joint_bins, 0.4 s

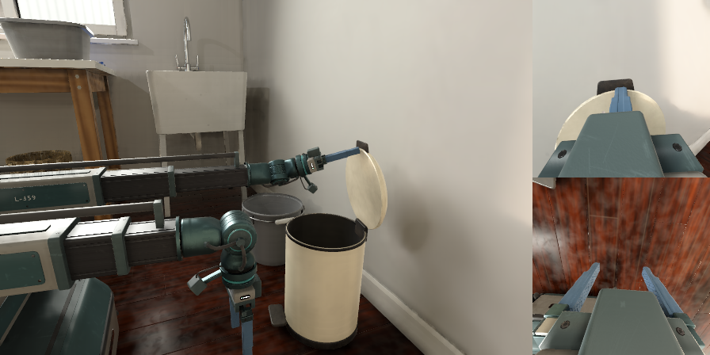R joints 7 62 62 0 -90 -7, 570 -232 278, 0 0 -100, 0 -100 0, 80. L joints -4 159 189 126 -32 -122, 989 -5 591, 81 -49 32, -52 -85 0, 0. Torso joints 28. Camera 449 -709 766, 34 90 -29, 94 -35 0

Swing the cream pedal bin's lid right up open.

128 128 128 128 128 128 255 127 142 142 132 128 124 0 128
